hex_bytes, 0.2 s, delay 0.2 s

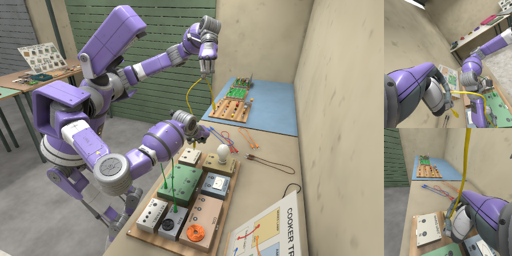R 16 543 801, -19 93 30, 83 -1 56, 0, tips 18 36 106, 21 53 108, 7 44 68, -10 40 60. L 47 254 783, 0 97 -23, 8 23 97, 0, tips 17 -35 106, 20 -48 107, 7 -45 63, -10 -43 56. Base. Camera 694, 0 50 86, 100 -1 0

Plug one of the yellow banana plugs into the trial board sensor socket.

7CC75E77C7EB7FF835FE68008008008008008008008007EE80080080081D80D87481E814852FEB800800800800800800800800800800800800800800800
